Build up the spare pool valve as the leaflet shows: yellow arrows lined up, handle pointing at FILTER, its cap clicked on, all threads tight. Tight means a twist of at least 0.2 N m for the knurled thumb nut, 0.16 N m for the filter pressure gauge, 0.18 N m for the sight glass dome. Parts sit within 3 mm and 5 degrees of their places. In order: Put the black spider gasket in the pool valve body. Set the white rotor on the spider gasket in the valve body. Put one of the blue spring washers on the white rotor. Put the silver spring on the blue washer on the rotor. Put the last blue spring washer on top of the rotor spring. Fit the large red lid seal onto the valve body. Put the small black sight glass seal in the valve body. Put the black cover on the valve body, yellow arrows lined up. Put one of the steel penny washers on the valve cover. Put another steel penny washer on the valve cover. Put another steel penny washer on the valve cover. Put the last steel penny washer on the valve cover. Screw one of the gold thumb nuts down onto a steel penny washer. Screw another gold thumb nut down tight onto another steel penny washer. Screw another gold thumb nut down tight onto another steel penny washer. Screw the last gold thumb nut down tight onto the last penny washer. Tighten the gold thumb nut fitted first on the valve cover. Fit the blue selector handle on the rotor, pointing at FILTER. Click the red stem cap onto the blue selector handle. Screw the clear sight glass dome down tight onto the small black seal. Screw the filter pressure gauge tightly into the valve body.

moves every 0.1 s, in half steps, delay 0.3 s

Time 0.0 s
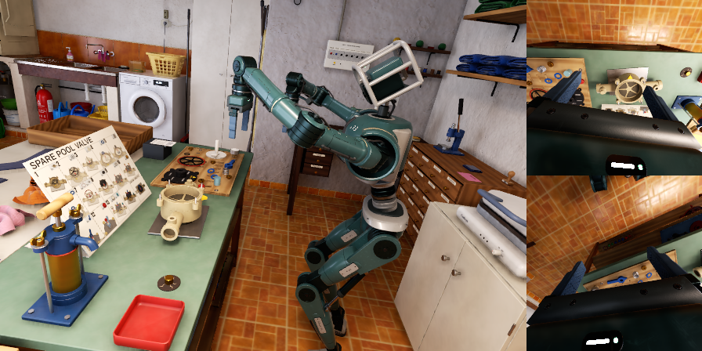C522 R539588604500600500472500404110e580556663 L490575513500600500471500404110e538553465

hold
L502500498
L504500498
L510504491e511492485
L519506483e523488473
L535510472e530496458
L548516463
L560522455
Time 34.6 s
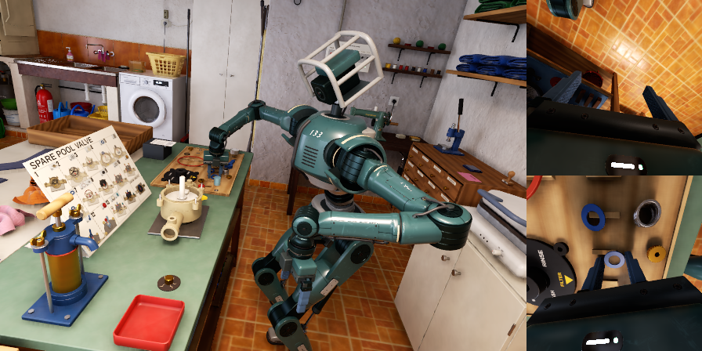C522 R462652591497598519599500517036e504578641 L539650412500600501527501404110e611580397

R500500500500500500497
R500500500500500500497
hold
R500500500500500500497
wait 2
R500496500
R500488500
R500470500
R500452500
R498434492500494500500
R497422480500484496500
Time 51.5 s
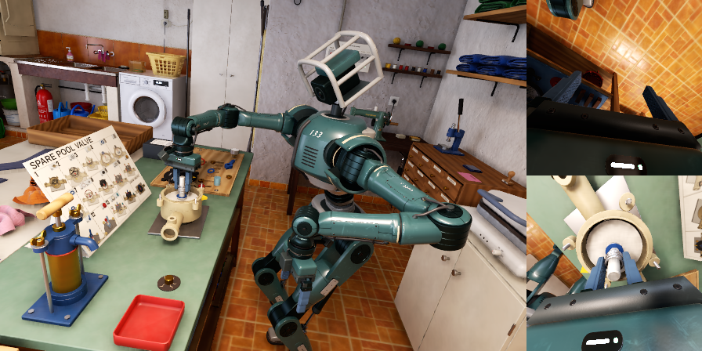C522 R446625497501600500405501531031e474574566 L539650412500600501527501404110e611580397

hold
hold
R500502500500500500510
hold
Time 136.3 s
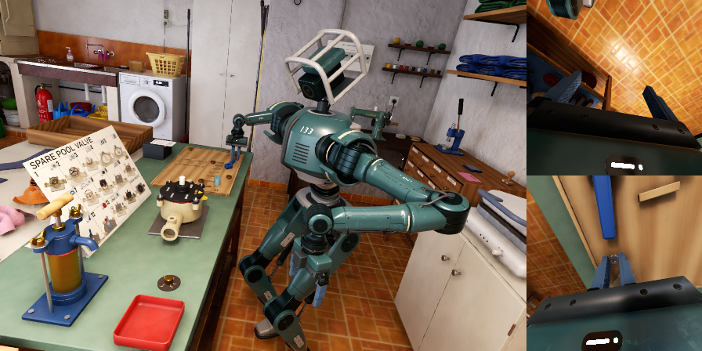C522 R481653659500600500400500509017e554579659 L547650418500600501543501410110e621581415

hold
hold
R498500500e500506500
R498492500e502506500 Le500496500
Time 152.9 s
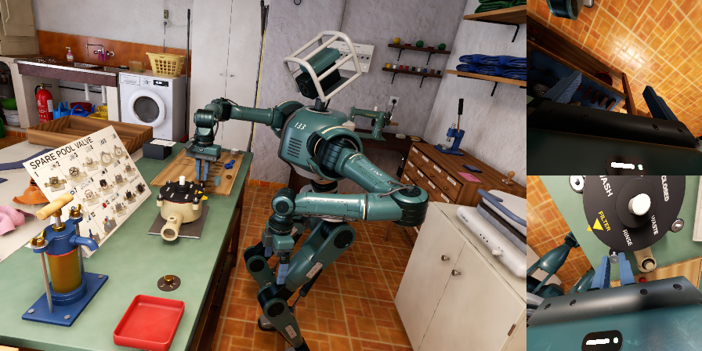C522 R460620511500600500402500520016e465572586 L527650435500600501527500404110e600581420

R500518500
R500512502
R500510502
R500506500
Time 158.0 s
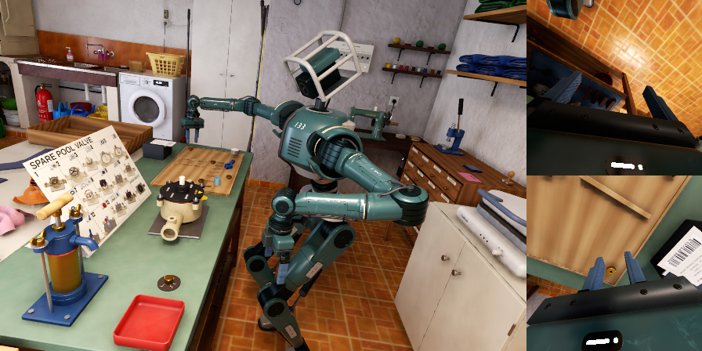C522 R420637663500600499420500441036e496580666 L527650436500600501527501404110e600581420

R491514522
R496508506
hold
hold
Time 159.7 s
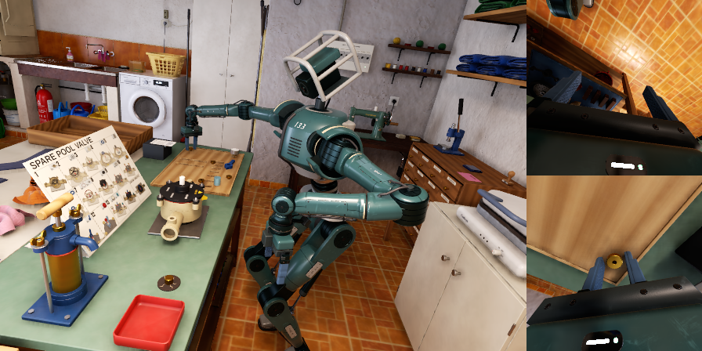C522 R417652677500600500424500435036e489585661 L527650436500600501527500404110e600581420

hold
hold
hold
hold
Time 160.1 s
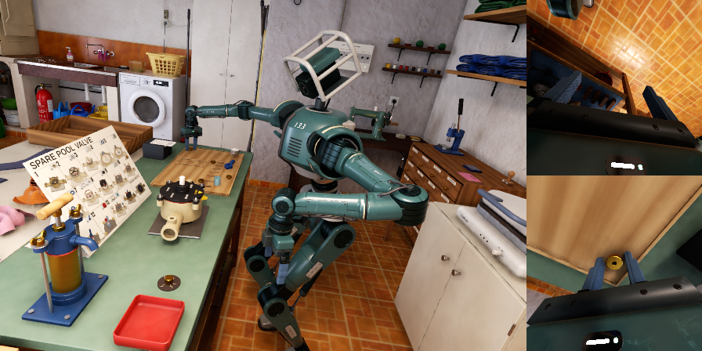C522 R417652677500600500424500435034e489585661 L527650435500600501527500404110e600581420

hold
R500496500
R500488500
R500472500
R500454500
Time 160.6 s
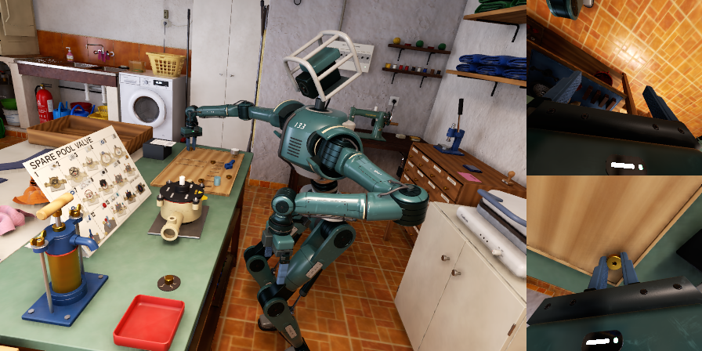C522 R417652677500600500424500435023e489585661 L527650435500600501527500404110e600581420

R500438500
R500424496
R503420484500496500500
R508418468500490500500
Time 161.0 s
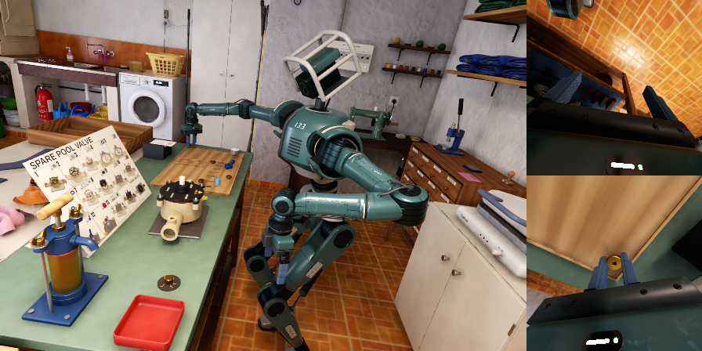C522 R417647677500600500424500435023e490583662 L527650436500600500527500404110e600581420

R515420441500480498500
R522426417500472498500
R529440396498466498500
R532458390498464498500
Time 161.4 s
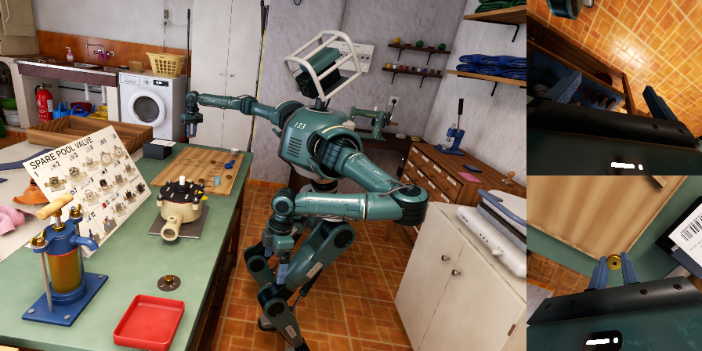C522 R418630673499600500427499432023e493578664 L527650436500600500527500404110e600581420

R532478384498462498500
R532492382498462500500e500496498
R532500384498462498500e494496494
R532502384498462498500e483496487
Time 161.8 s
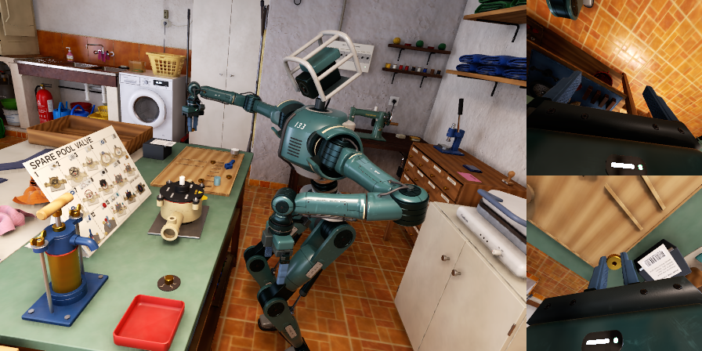C522 R423617654500600500444500417023e496576666 L527650435500600500527500404110e600581420

R532502384498460498500
R532502384500460500500
R534500384500462500500
R532500384498462498500
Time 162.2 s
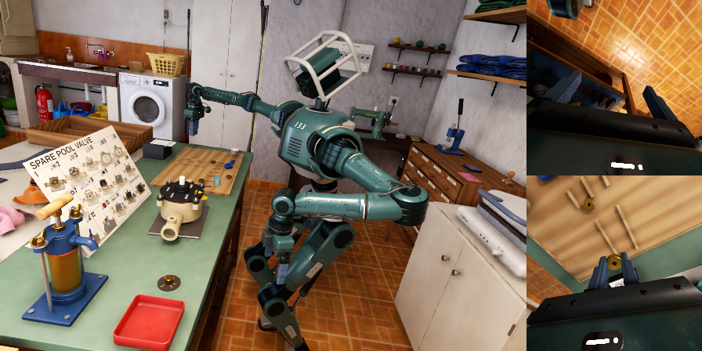C522 R430616627500600500472500404023e493575664 L527650436500600500527500404110e600581420

R532500386498462498500
R532500388500462500500
R532500386500462500500e453490442
R532500388498462498500
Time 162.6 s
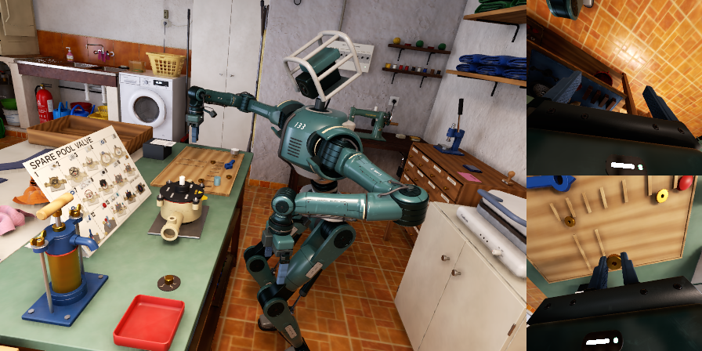C522 R435616606500600500496500400023e487575659 L527650435500600500527500404110e600581420

R532500386498462498500
R532500386500462500500
R530500388500462500500
R530500388498462500500
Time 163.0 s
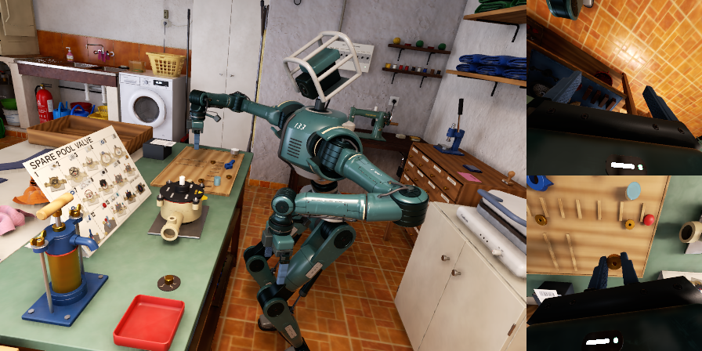C522 R442616582500600500524500403023e477574647 L527650435500600500527500404110e600582420

R530500388498462500500
R532500388498462500500
R530500388500462500500
R530500388500464502500
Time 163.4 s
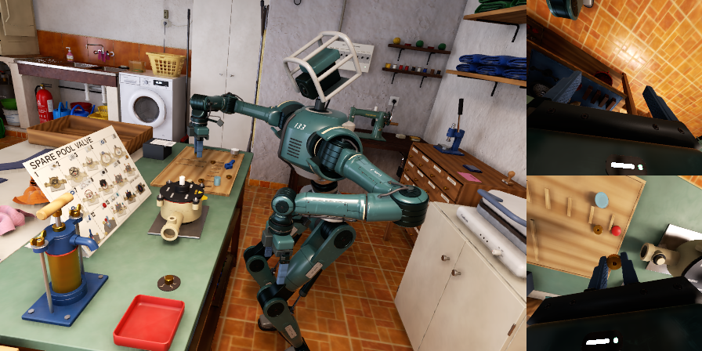C522 R448616558500600500550500413023e467573629 L527650435500600500527500404110e600582420

R530500386498462502500e497486394
R530500390498464500500e505486398
R525498407498468500500e509494409 Le500496502
R520498427498476500500
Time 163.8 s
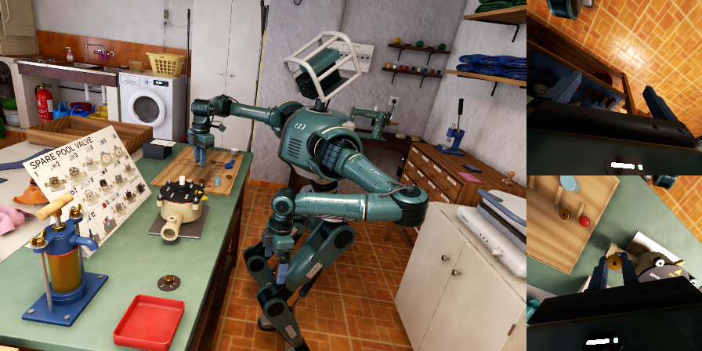C522 R454616534500600501572500430023e463573607 L527650436500600500527500404110e600582420

R512500455498484500500
R507502476500492500500
hold
hold
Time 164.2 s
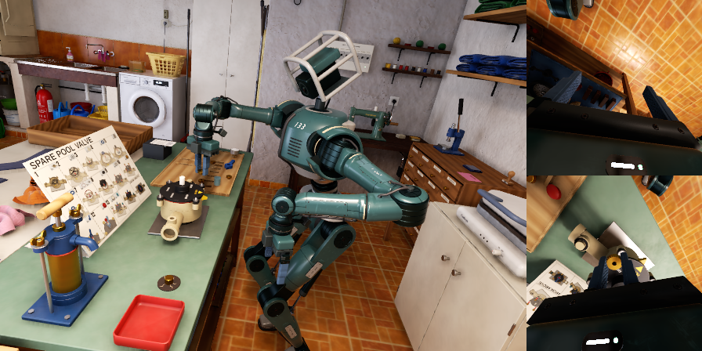C522 R459616514500600500586500449023e464571588 L527650435500600501527501404110e600581420

hold
R500502500
R500506500
R500512502
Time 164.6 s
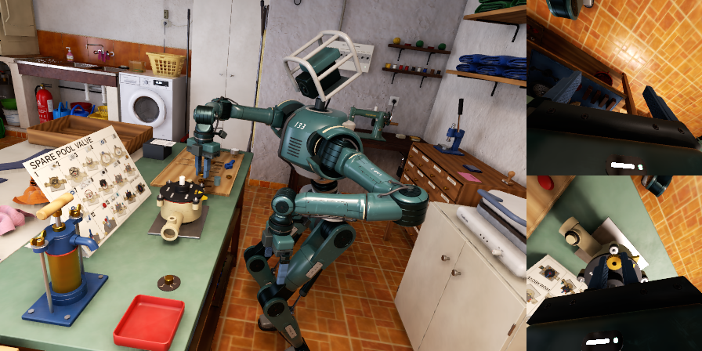C522 R460616511500600500588500452023e465571585 L527650435500600501527500404110e600581420

R500518504
R500520504
R500518502
R500516500
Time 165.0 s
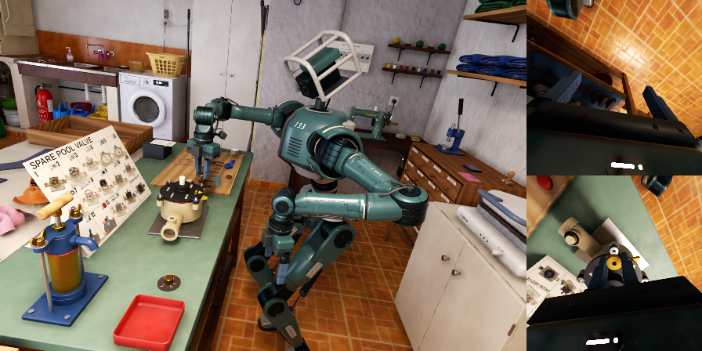C522 R460618511500600500588500452023e465572586 L527650435500600501527500404110e600581420

R502518500
R502514500
R500510500
hold
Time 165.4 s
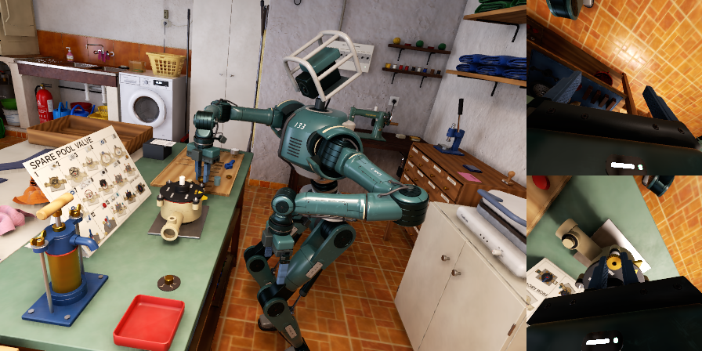C522 R460621511500600500588500452023e464574586 L527650435500600501527500404110e600581420

hold
R500506500
R500504500
R500494500
R500484500
R500474500
R500470500
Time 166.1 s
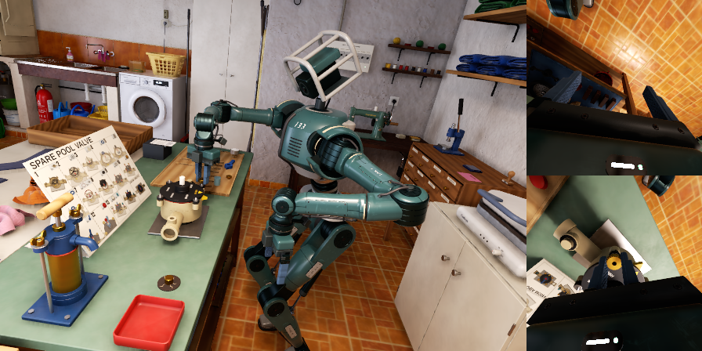C522 R460623511500600500588500452023e464575586 L527650436500600501527500404110e600581420

R498476498
R498484496
hold
R500496498
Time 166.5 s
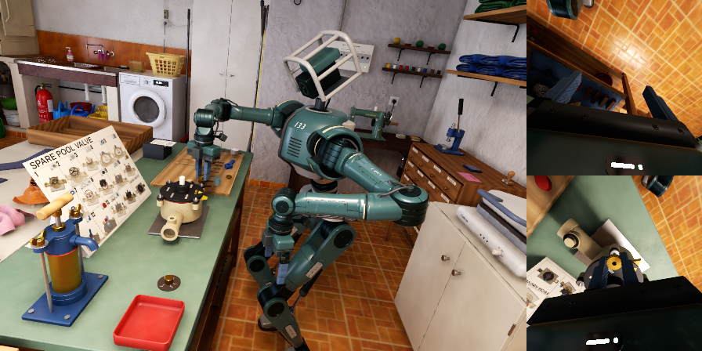C522 R460618512501600500588500452023e464572586 L527650436500600501527500404110e600581420

hold
hold
hold
R500502500
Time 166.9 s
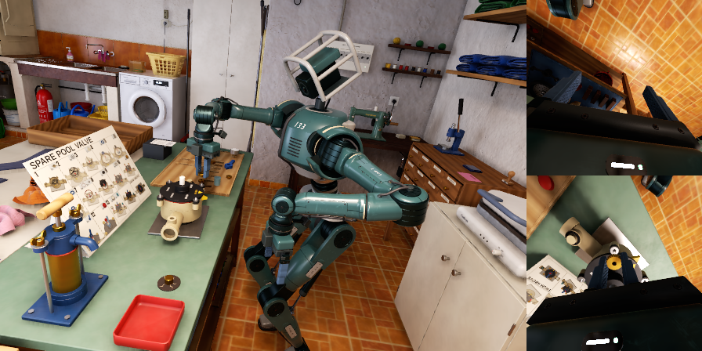C522 R460616511500600500588500452023e465571585 L527650435500600501527500404110e600581420

R500506502
R500514502
R502520502
R502520502
R500518502502498502500
R500518500
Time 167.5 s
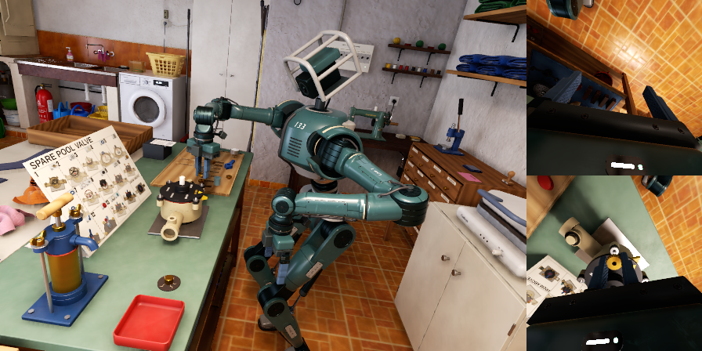C522 R460617511500600500588500452023e465572586 L527650435500600501527500404110e600581420

R502518500500500500500
R500516500
R500510500
R498510500
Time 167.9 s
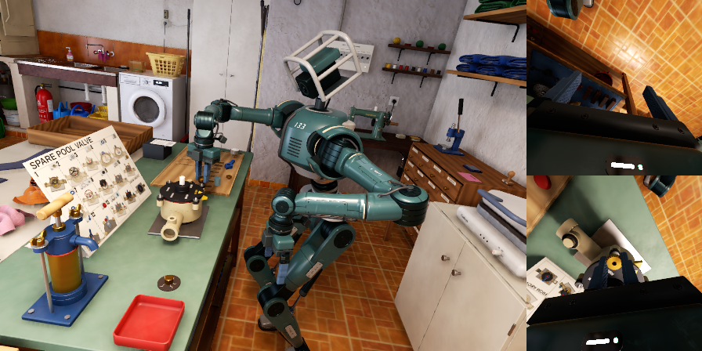C522 R460622511500600501588501452023e465574585 L527650435500600501527500404110e600581420

hold
hold
R500508500
R500504500
R500494502
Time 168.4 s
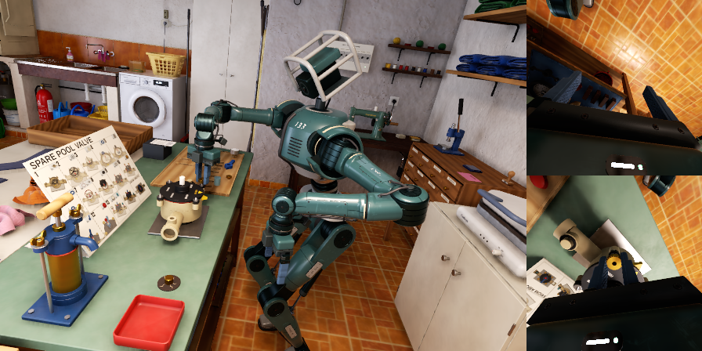C522 R460623511500600500588500452023e464574586 L527650436500600500527500404110e600581420

R500478502
R500466502
R500454500
R500454498
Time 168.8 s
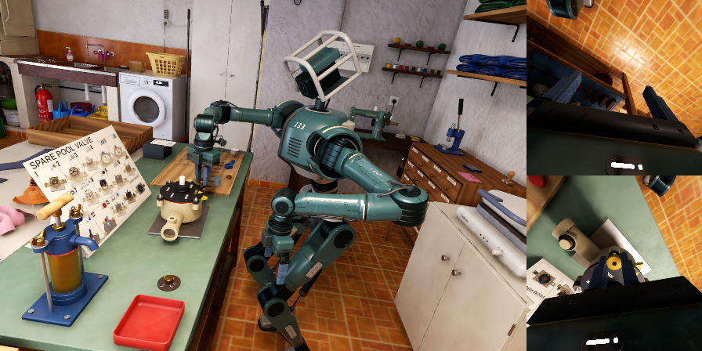C522 R460624511500600500588500452023e464575586 L527650435500600501527501404110e600581420

R500462498
R500492500
hold
R500502500
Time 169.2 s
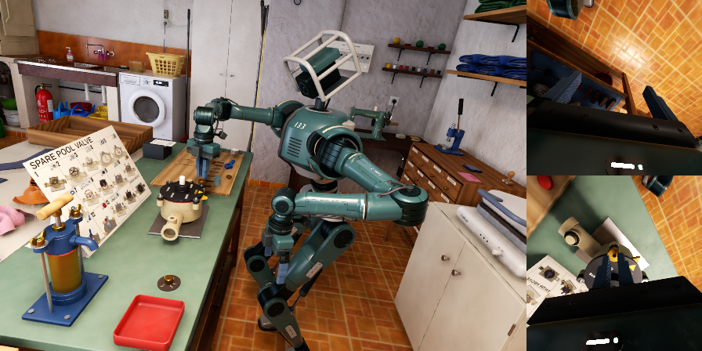C522 R460616511500600500588500452013e465572585 L527650436500600500527500404110e600581420

hold
R500500500500500500523
hold
hold
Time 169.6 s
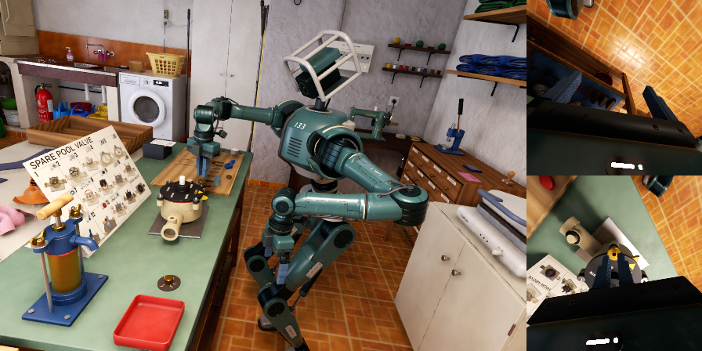C522 R460616511500600500588500452013e465571585 L527650436500600501527500404110e600581420

hold
hold
hold
hold
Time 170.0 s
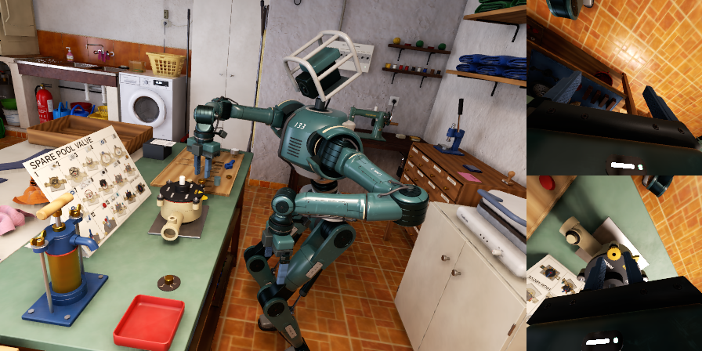C522 R460616511500600500588500452036e465571585 L527650435500600501527500404110e600581420

R500504500
R500510500
R500518502
R500524502
R502528502
R502526500
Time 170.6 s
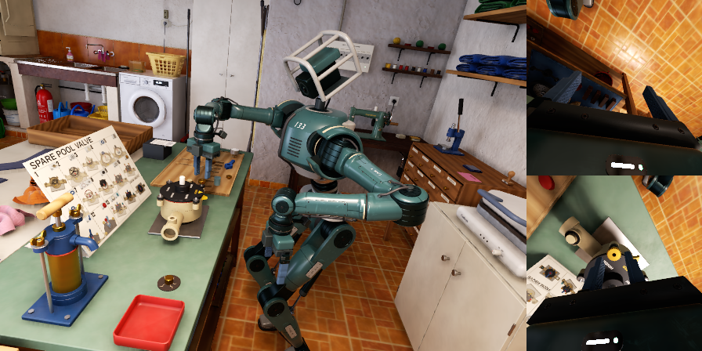C522 R460617511500600500588500452036e465571585 L527650435500600501527500404110e600581420

R500516500
R500508500
hold
hold
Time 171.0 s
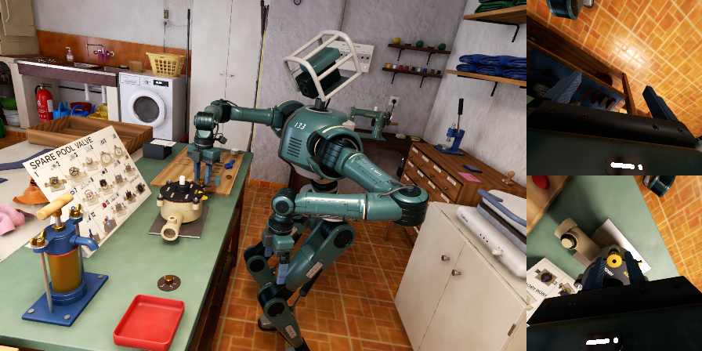C522 R460623511500600500588500452036e464574586 L527650435500600501527500404110e600581420

R500500500500500500478
hold
hold
hold
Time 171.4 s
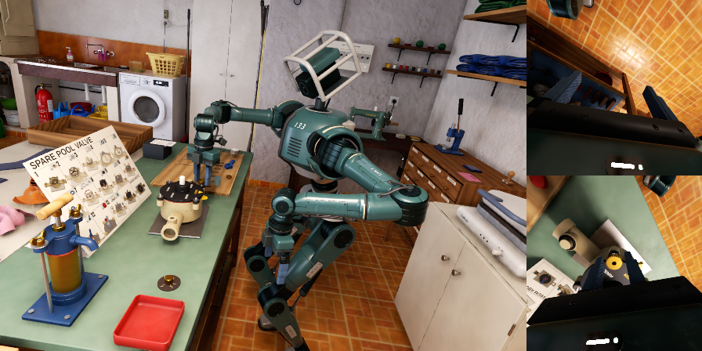C522 R460623511500600500588500452036e464575586 L527650435500600501527500404110e600581420

hold
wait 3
R500500498500536500500
R500502498500576500500
R500502498500602500500
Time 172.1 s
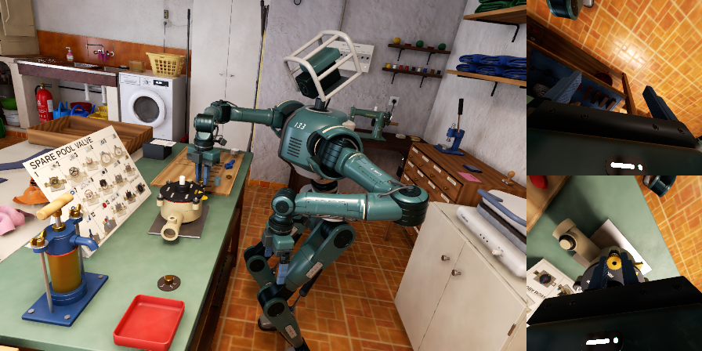C522 R460623511500600500588500452023e464575586 L527650435500600501527500404110e600581420

R500504498500614500500
R500504498500622500500
R500504498500624500500
R500504498500622500500
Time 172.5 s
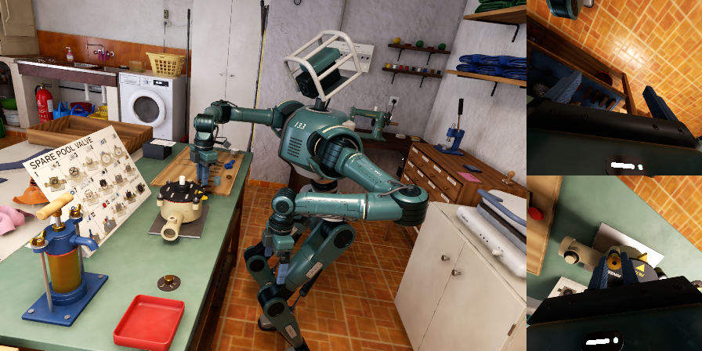C522 R460623511500600501558500419023e464575586 L527650436500600500527500404110e600581420

R500504498500622500500
R500504498500622500500
R500504498500622500500
R498504498500620500500
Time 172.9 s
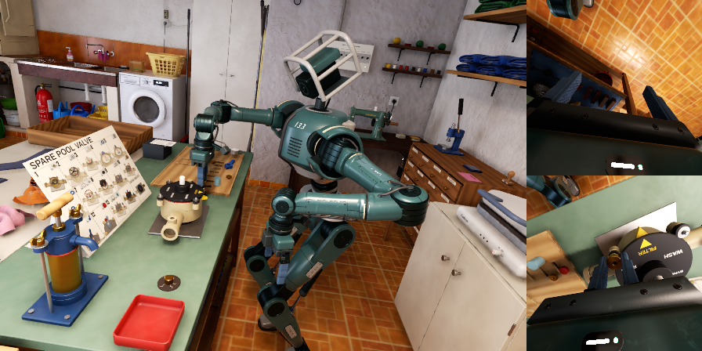C522 R460623511500600500474500404023e464574586 L527650436500600500527500404110e600581420

R498504500500622500500
R498504500500622500500
R498504500500624500500
R500504500500622500500
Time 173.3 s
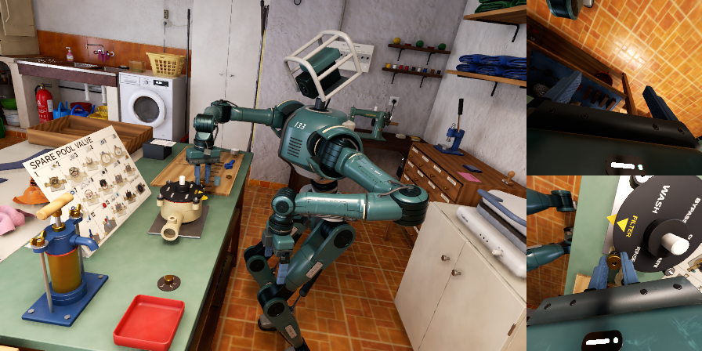C522 R460623511500600500409500459023e465574586 L527650436500600500527500404110e600581420

R500504500500622500500
R500504500500622500500
R500504500500622498500
R500504500500624498500
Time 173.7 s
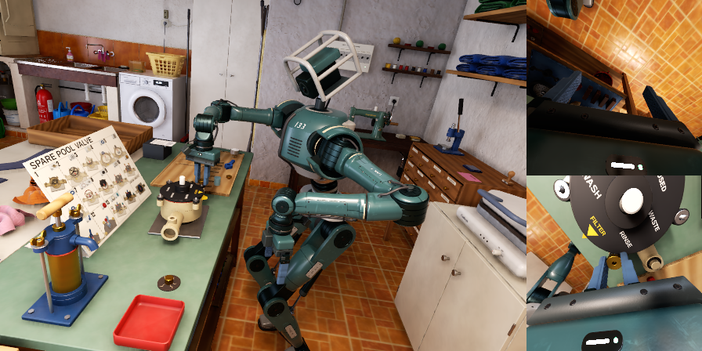C522 R460623511500600500411500545023e464574586 L527650436500600500527500404110e600581420

R500504500500622500500
R500504500500620500500
R500504500500620498500
R500504500500622500500
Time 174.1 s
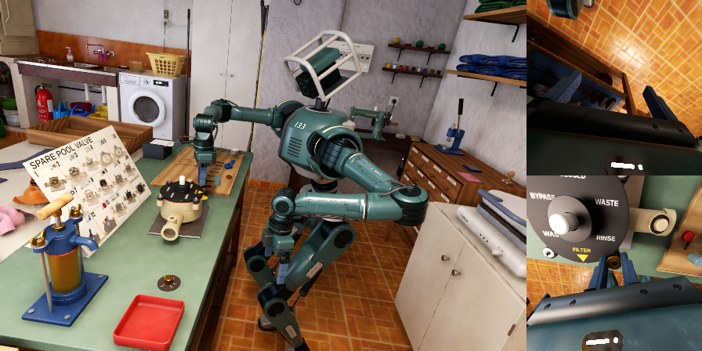C522 R460623511500600500478500598023e464573586 L527650436500600500527500404110e600581420

R502504500500620500500
R502504500500608500500
R502504500500588500500
R500504500500552498500
